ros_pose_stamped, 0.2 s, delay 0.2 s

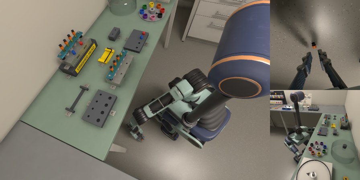R 76 377 58, -44 1 -90, -2 -100 0, 24. Camera -26 465 1430, 35 -27 -90, -68 -73 -5
pose: {position: {x: 0.0762, y: 0.3773, z: 0.0584}, orientation: {x: -0.974, y: 0.007, z: 0.225, w: 0.003}}
gripper: {position: 0.0235}

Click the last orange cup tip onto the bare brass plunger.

pose: {position: {x: 0.0793, y: 0.3754, z: 0.0300}, orientation: {x: -0.974, y: 0.003, z: 0.225, w: 0.002}}
